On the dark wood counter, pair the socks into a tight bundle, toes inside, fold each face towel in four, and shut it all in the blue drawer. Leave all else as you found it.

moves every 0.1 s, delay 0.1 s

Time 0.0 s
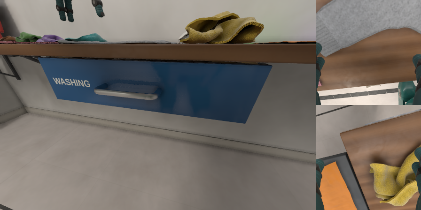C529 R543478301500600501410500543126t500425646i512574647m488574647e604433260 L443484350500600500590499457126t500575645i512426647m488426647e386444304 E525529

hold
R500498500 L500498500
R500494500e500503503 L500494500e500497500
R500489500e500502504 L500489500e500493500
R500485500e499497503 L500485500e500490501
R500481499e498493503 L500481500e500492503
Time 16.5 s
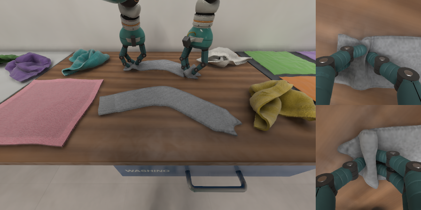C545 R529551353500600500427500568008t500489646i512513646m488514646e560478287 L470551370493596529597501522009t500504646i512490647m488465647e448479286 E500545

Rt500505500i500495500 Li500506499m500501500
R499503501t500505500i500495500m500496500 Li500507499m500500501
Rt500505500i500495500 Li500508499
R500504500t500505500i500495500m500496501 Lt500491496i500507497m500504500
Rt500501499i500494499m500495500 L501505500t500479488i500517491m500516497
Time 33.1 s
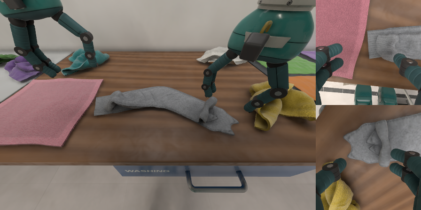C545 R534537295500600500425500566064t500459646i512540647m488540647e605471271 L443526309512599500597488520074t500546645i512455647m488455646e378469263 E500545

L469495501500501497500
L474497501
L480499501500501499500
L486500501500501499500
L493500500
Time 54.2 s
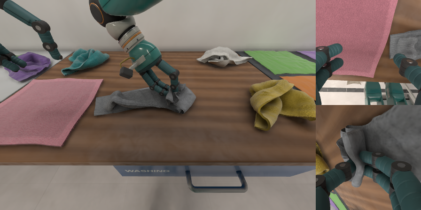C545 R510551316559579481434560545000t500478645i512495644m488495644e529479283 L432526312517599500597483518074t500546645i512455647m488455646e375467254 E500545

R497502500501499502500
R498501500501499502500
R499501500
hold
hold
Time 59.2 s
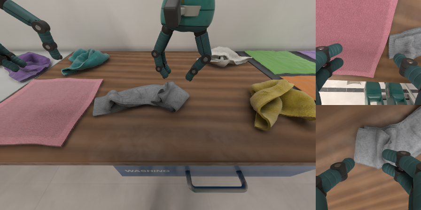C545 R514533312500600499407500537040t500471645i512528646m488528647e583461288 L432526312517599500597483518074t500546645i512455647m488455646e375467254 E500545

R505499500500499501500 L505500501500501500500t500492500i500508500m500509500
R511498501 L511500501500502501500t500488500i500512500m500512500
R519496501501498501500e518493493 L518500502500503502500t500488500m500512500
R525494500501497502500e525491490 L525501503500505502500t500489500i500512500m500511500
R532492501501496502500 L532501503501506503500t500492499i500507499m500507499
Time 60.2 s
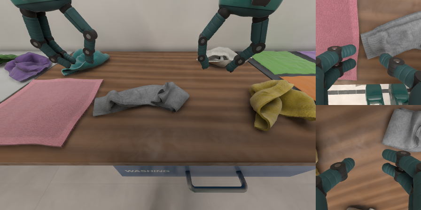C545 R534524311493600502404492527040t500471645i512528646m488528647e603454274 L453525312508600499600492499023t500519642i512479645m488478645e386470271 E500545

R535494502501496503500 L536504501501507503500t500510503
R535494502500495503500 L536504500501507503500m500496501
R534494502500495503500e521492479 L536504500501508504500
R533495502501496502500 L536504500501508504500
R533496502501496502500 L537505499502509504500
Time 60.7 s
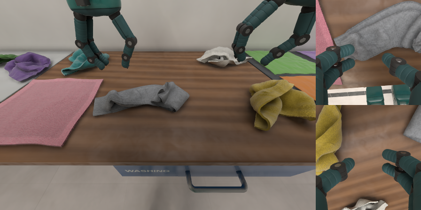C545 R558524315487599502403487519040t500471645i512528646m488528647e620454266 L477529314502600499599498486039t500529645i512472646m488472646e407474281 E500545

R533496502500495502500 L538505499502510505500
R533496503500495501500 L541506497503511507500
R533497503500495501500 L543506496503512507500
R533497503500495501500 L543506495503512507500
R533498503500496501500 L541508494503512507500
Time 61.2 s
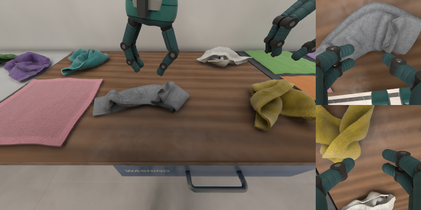C545 R577521316484599501402484509040t500471645i512528646m488528647e629452254 L501533313489599505593512465039t500529645i512472646m488472646e436473290 E500545

R530497503501496501500 L537509494504512507500
R528498503501495500500 L533510494504512507500
R525499502500495500500 L525512496503512507500
R522499501500496501500e503496493 L518515497503511507500
R518500501500497501500 L511519499503507506500
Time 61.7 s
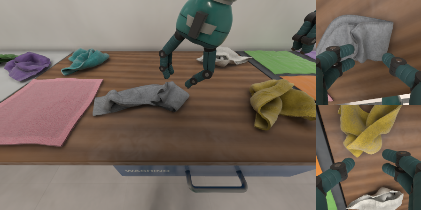C545 R591520317483599500402483501040t500471645i512528646m488528647e631451250 L516538311479597514582525448039t500529645i512472646m488472646e454473289 E500545

R514500500 L506522499503502504500
R509501500 L503524499502500502500
R506499500 L502521500502500502500
R504500500 L501516500
R503500500 L500512500501500501500
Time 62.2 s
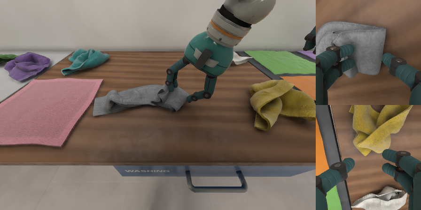C545 R597520317482598500402482499040t500471645i512528646m488528647e632450248 L518550311473594519577533446039t500529645i512472646m488472646e462478287 E500545

L500506500
hold
R500500500
hold
hold
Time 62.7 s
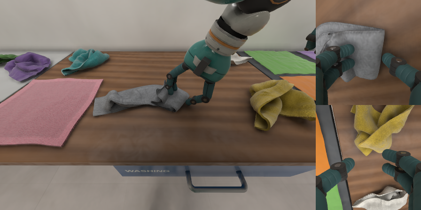C545 R598520317482598500402482499040t500471645i512528646m488528647e633450248 L518552311472594519577534446039t500529645i512472646m488472646e463479286 E500545

hold
hold
L499500500
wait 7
L500501500
L500502500
L499502501
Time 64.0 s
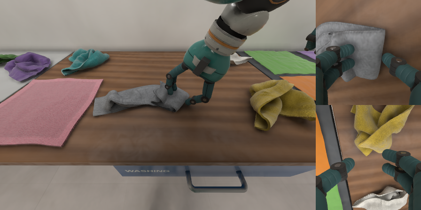C545 R598520317482598500402482499040t500471645i512528646m488528647e633450247 L518552311472594519577534446039t500529645i512472646m488472646e463480286 E500545

L499502501
hold
L500502500
hold
hold
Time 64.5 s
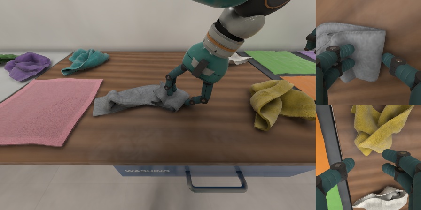C545 R598520317482598500402482499040t500471645i512528646m488528647e633450247 L518553311472594519577534446039t500528645i512472646m488472646e463480286 E500545

hold
L499501500
hold
hold
Lt500502501
L499502500
hold
hold
L500501500
Lt500503501
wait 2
L499502501t500496500i500504500m500505500
L498502501501500502500t500495500
L497501502502500503500t500495500i500505500
L498501502502500503500t500495500i500504500m500505500
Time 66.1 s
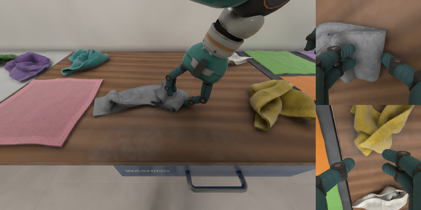C545 R591518315482598500402482500040t500471645i512528646m488528647e626448246 L511550309472594520577534446034t500526645i512474646m488475646e456477284 E500545

L498501501502500503500t500495500i500504500m500505500
L498501501502500503500t500495500i500504500
L498500501502500503500t500495500i500504500m500505500
L499500502502500503500t500495500i500504500m500505500
L499501502502500503500t500495500i500504500m500505500
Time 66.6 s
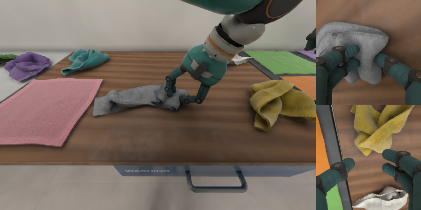C545 R598520317482598500402482499040t500471645i512528646m488528647e633450248 L516553312467591523575540447021t500518645i512480646m488481646e465480285 E500545

L498502501502500503500t500495500i500504500m500505500
L497503501502500502500t500495500i500504500m500505500
L497503502502500502500t500495500i500504500m500505500
L497503502502500502500t500495500i500504500m500505500
Lt500495500i500505500m500506500
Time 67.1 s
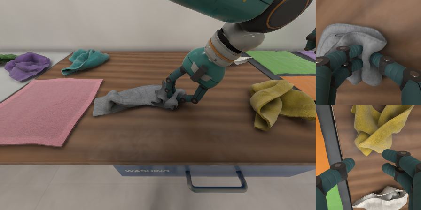C545 R598520317482598500402482499040t500471645i512528646m488528647e633450248 L515554313462589526573546449008t500511645i512485646m488487647e467480285 E500545

L500502500500500501500t500495500i500505500m500506500
Lt500494500i500505500m500507499
Lt500499500i500506500m500503499
Lt500500499i500507499
L499502500i500508499
Li500509498
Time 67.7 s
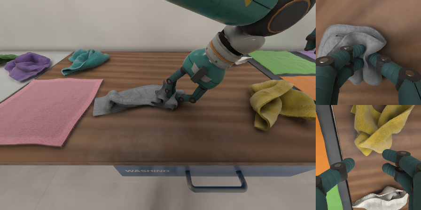C545 R591518315482598500402482500040t500471645i512528646m488528647e626448246 L508551311461588527572548449003t500509647i512489648m488488648e461477283 E500545

L500501500t500498499i500504498m500504498
Lt500489496i500510496m500510496
Lt500481491i500515492m500516493
Lt500477487i500519490m500520491
hold
Lt500478488m500519491
hold
hold
Li500519491
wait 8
L499499500499499498500
L499497500498499497500
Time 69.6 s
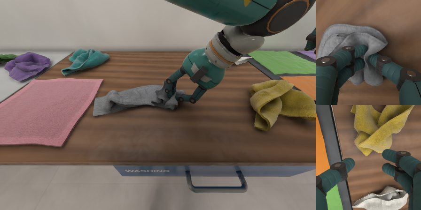C545 R598520317482598500402482499040t500471645i512528646m488528647e633450248 L515554313461588527572547449001t500508646i512491647m488490647e468480285 E500545

L498494501497498495500
L496491502496497493500
L495489503494497491500
L494488503493497489500
L494489502493496489500
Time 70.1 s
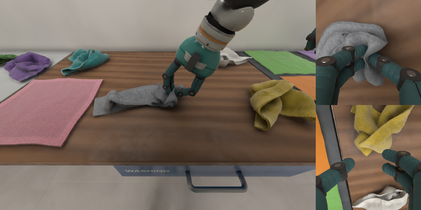C545 R598520317482598500402482499040t500471645i512528646m488528647e633450248 L513550314472594518580534450001t500508646i512491647m488490647e460478287 E500545

L493490502493495489500
L493492502494495489500
L493493503495494489500
L493493502495494489500
L492493502495494489500
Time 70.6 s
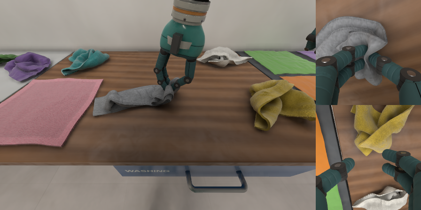C545 R598520317482598500402482499040t500471645i512528646m488528647e633450247 L510545315491599506589510456000t500508646i512491647m488491647e446478289 E500545

L492494502496493490500
L491495502496493490500
L491495502495494489500
L491496502495494489500
L492497502496494490500
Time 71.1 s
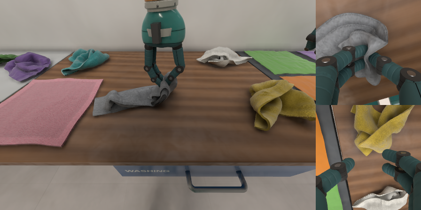C545 R598520317482598500402482499040t500471645i512528646m488528647e633450247 L506542315511599497594489467000t500508646i512492647m488491647e432480288 E500545

L492498501497495491500
L493498501497496493500
L495499501497497494500
L496500500498498496500
L497500500499498497500
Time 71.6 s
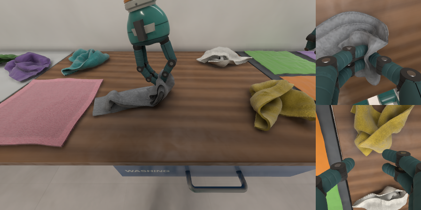C545 R598520317482598500402482499040t500471645i512528646m488528647e633450247 L503541316525596493593474476000t500508646i512492647m488491647e423484285 E500545

hold
hold
hold
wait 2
L499500501500499499500
L497500501500498497500
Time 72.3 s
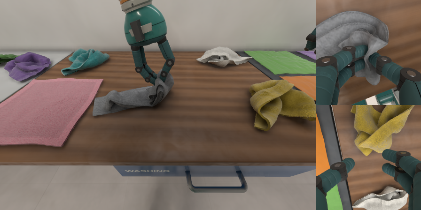C545 R598520317482598500402482499040t500471645i512528646m488528647e633450247 L502541316527596493593472477000t500508646i512492647m488491647e421484284 E500545

L494501500499497495500
L492501500499496493500
L490500501499494491500
L489501501499493490500
L489501500498493489500
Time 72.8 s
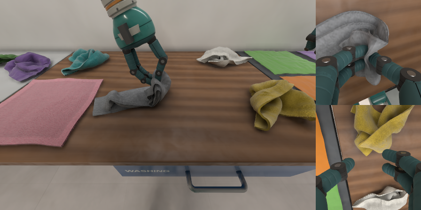C545 R598520317482598500402482499040t500471645i512528646m488528647e633450248 L499541316539592495591460485000t500508646i512492647m488491647e413487281 E500545

L489502500498493489500
L489502501499494489500
L489502500499494489500
L490502499499493489500
L490503500499493489500
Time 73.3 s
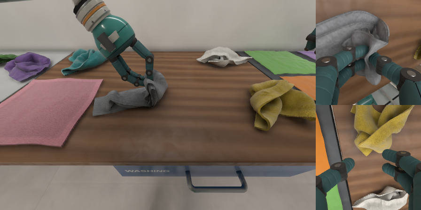C545 R598520317482598500402482499040t500471645i512528646m488528647e633450247 L493541316558582499582442497000t500509646i512492647m488491647e402493272 E500545

L490505499500494489500
L490507499501494489500
L490507499501494489500
L492507498500495491500
L494507498500496493500
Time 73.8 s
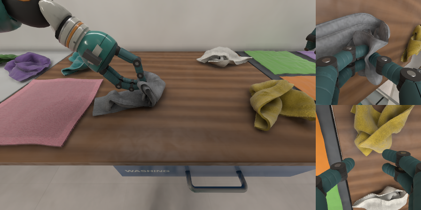C545 R598520317482598500402482499040t500471645i512528646m488528647e633450247 L488544316573568507568427506000t500509646i512492647m488491647e393500261 E500545

L495506499501497494500
L497504499500498495500
L498502499500498497500
L499502500
hold
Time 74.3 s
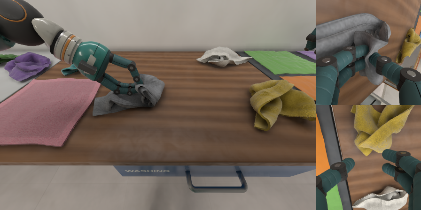C545 R598520317482598500402482499040t500471645i512528646m488528647e633450247 L486546315578562511561422509000t500509646i512493647m488491647e390505255 E500545

L500500500
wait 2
L500501500
L499502500
L499503500500499501500
L498504500500498502500
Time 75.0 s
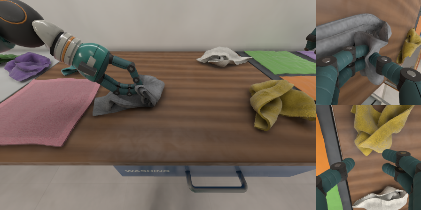C545 R598520317482598500402482499040t500471645i512528646m488528647e633450248 L486547315577563511562422509000t500509646i512493647m488491647e390505255 E500545

L498505499499499503500
L498505499499499503500
L498504500500499502500
L498504500500499502500
hold
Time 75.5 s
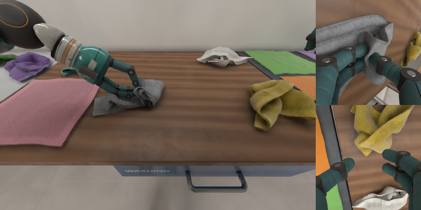C545 R598520317482598500402482499040t500471645i512528646m488528647e633450248 L485549315574566513565425511000t500509646i512493647m488491647e390504255 E500545

L499502499500499501500
hold
hold
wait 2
L500499501500500501500t500482490i500514493m500515493
L500498501499500502500t500494495i500503497m500504497
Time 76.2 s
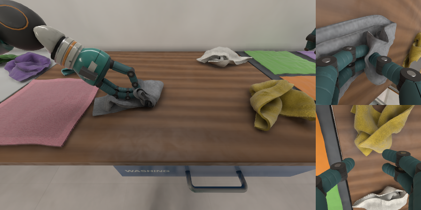C545 R598520317482598500402482499040t500471645i512528646m488528647e633450248 L485550315573567513566426512000t500509646i512493647m488491647e389504255 E500545

L500497500t500509499i500490499m500491499
L500498500500500502500t500515500i500485500m500486500
L499498500500500502500t500516501i500484501m500485501
L499497500499500502500t500510501i500490501m500491501
Lt500503500i500497500m500497500
